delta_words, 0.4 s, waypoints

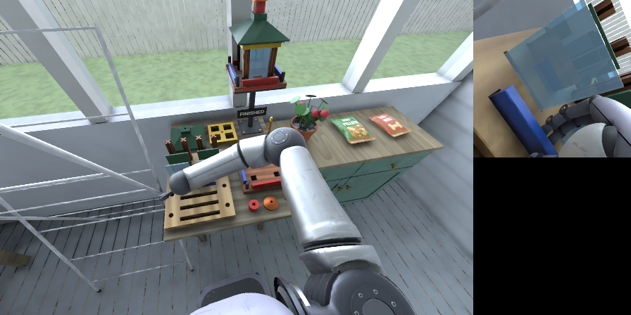R -154 599 351, 17 98 4, -19 -1 98, 19, tips 13 24 105, 20 56 105, 5 55 105, -8 34 55. Base. Head -15 51. Camera 1438, 0 78 63, 100 0 0

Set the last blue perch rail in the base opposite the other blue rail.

R right 0 close 13t500507500i500493500m500492500r500500500 B500500500
